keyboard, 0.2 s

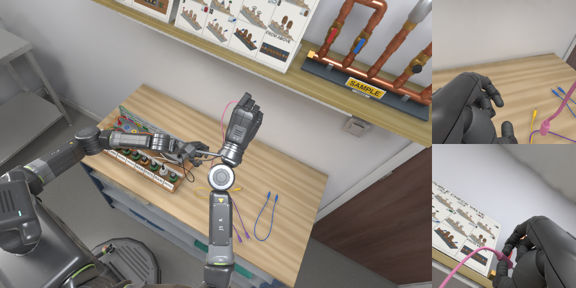R 143 502 483, 39 17 90, 6 -99 16, 1, tips 18 34 106, 19 56 108, 7 45 63, -10 43 56, -22 42 50. L 48 953 546, 56 73 -39, -56 0 -83, 13, tips 18 -28 106, 18 -67 108, 7 -44 74, -10 -40 66, -21 -39 60. Base. Camera 2035, 9 83 56, 99 -10 0

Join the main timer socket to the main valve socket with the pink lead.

R> x1
